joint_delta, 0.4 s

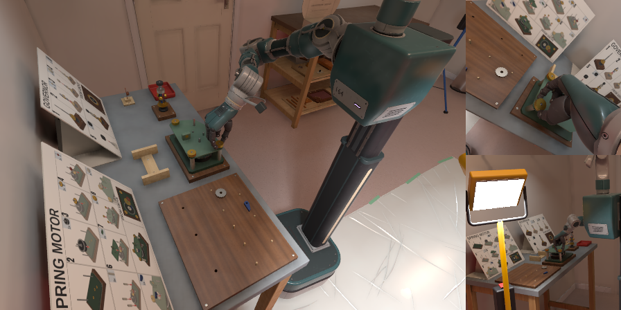R joints 33 58 -51 135 32 -78 55, 430 -138 96, -1 -1 -100, 98 17 -1, 10, tips 8 29 125, 23 62 126, 7 45 70, -10 43 61, -22 41 55. Torso joints 769. Base. Camera 658 470 671, -30 -65 -70, -93 36 7

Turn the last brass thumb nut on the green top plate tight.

R500499500500499499501490t510498500i491502500m500500500l501500499 B500500500
